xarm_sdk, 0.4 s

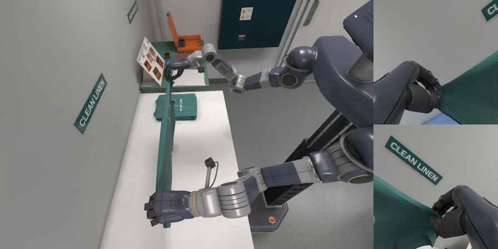R 650 -320 487, 49 0 -87, 87 0 49, 0, tips 17 45 122, 21 60 126, 4 58 125, -12 54 122, -28 55 110. L 652 302 486, 49 0 -87, -87 0 -49, 0, tips 17 -45 122, 21 -60 125, 4 -58 125, -13 -53 122, -28 -55 109. Base. Camera 539 427 1030, 4 -62 -78, -100 1 -5
right.set_servo_cartesian([650.0, -320.3, 487.2, 150.7, -0.1, 90.0])
right.set_gripper_position(0)
right.move_thumb(16.6, 44.6, 121.6)
right.move_index(20.9, 60.4, 125.7)
right.move_middle(4.0, 58.3, 125.3)
right.move_ring(-12.5, 53.8, 122.0)
right.move_little(-27.5, 55.4, 109.6)
left.set_servo_cartesian([651.5, 301.9, 486.3, -150.7, 0.0, -90.1])
left.set_gripper_position(0)
left.move_thumb(16.6, -44.9, 121.6)
left.move_index(20.9, -59.7, 125.3)
left.move_middle(4.2, -58.0, 125.0)
left.move_ring(-12.9, -53.5, 121.8)
left.move_little(-28.1, -54.9, 109.1)
base.move(0.0, 0.0, 0.0)

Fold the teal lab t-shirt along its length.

right.set_servo_cartesian([603.2, -321.4, 453.4, 153.5, -0.2, 90.0])
right.move_thumb(19.2, 66.0, 110.6)
right.move_index(20.3, 42.9, 118.5)
right.move_middle(4.6, 49.9, 121.4)
right.move_ring(-12.3, 53.4, 121.5)
right.move_little(-27.4, 55.4, 109.6)
left.set_servo_cartesian([604.8, 302.1, 452.2, -153.5, 0.4, -90.2])
left.move_thumb(18.5, -66.5, 110.6)
left.move_index(20.0, -43.0, 118.8)
left.move_middle(4.6, -50.4, 121.6)
left.move_ring(-12.9, -53.4, 121.8)
left.move_little(-28.0, -54.8, 109.1)
